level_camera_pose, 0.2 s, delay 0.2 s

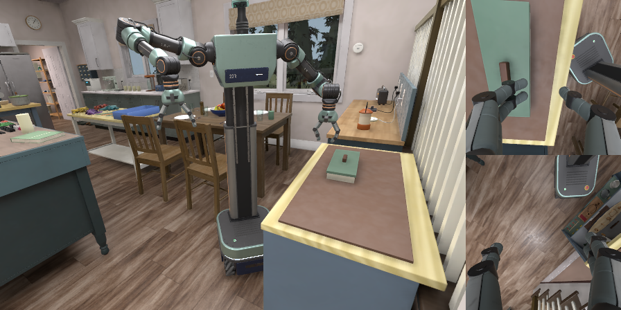R -249 225 964, 0 100 0, 98 0 18, 126, tips 0 -75 146, 12 74 147, -12 74 147. L 455 375 1134, 0 100 0, -87 0 49, 49, tips 0 34 145, 12 -33 146, -12 -33 146. Base. Camera 534, -2 36 93, 100 5 0
R438556491500600500598500518126t500500500i500500500m500500500 L614594534500600500413500549049t500500500i500500500m500500500 B500500500

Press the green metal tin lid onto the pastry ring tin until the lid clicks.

done
